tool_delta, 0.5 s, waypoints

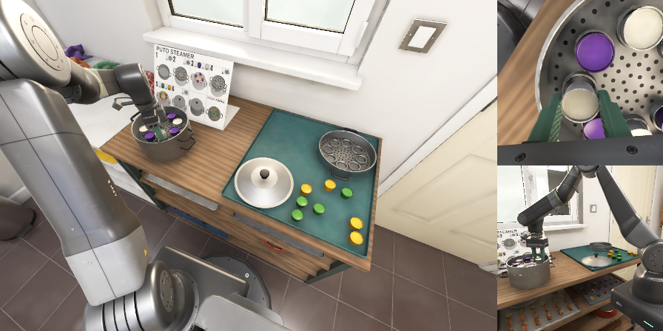R -345 539 555, 0 100 -1, -32 1 95, 38. Base. Camera 1446, 0 81 59, 100 0 0

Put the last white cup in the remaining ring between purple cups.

R501500519500500500511 B500500500
